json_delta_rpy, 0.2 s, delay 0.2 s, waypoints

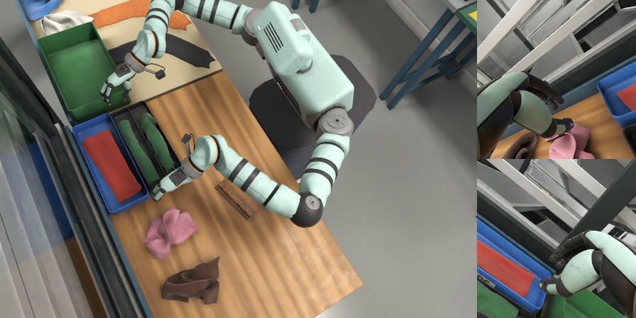R 691 -172 966, 36 20 -91, 93 0 37, 29, tips 12 19 105, 18 60 105, 4 60 105. L 692 153 943, 36 -8 -93, -91 -27 -32, 25, tips 13 -21 104, 17 -58 105, 3 -58 105. Base. Camera 741 506 1938, -27 -31 -91, -87 49 8

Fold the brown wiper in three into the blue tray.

{"right": {"position": {"x": -20.0, "y": 1.3, "z": 13.7}, "rotation": {"roll": 3.9, "pitch": 1.6, "yaw": 2.3}, "grip": 0.39, "thumb": {"thumb_x": 0.1, "thumb_y": -1.0, "thumb_z": 0.0}, "index": {"index_x": 0.0, "index_y": 0.9, "index_z": 0.0}}, "left": {"position": {"x": -20.0, "y": 44.0, "z": 2.1}, "rotation": {"roll": -3.3, "pitch": 2.8, "yaw": 10.6}, "grip": 0.33, "thumb": {"thumb_x": 0.0, "thumb_y": 0.9, "thumb_z": 0.0}, "index": {"index_x": 0.0, "index_y": -0.1, "index_z": 0.0}, "middle": {"middle_x": 0.0, "middle_y": -1.0, "middle_z": 0.0}}, "base": {"forward": 0.1, "left": -0.7, "turn_left": 0.0}}
